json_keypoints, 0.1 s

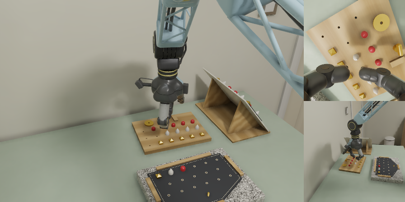R 838 -226 75, 3 -4 -100, 66 -75 5, 13, tips 0 -19 157, 30 121 160, 0 17 160, -30 122 160. Camera 204 274 640, 71 -49 -52, -57 -82 0
{"arm": {"points": [834.8, -221.4, 195.2, 827.1, -213.1, 74.6, 849.2, -238.2, 76.1], "thumb": [0.0, -19.3, 157.4], "index": [30.3, 120.9, 160.4], "middle": [0.0, 17.4, 160.2], "ring": [-30.3, 121.6, 159.9]}}

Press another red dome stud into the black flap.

{"arm": {"points": [866.7, -234.0, 188.9, 861.6, -226.2, 68.1, 880.7, -253.6, 70.2], "thumb": [0.0, -19.1, 156.7], "index": [30.3, 125.9, 156.4], "middle": [0.0, 17.9, 160.1], "ring": [-30.3, 124.6, 156.9]}}
